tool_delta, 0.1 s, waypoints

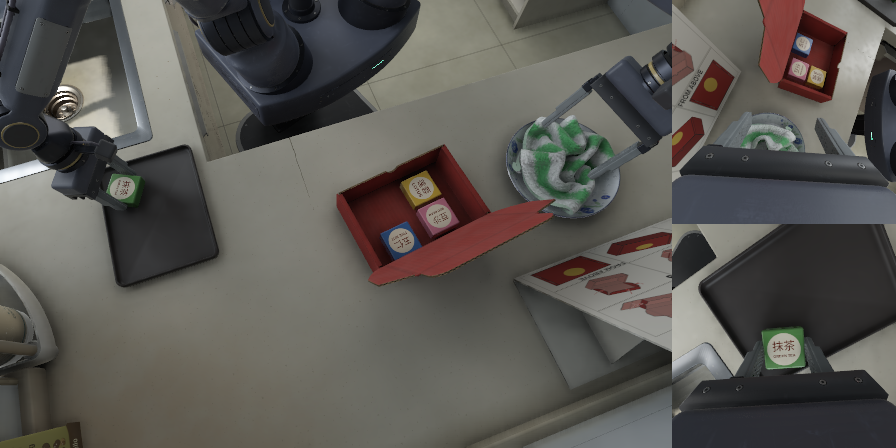R -386 725 340, 22 97 -2, -10 1 -99, 55. L 358 567 339, -47 86 -19, -62 -17 77, 92. Base. Camera 748, 0 94 35, 100 0 0

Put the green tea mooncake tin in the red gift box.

R516499473499500500495 L500500500 B500500500
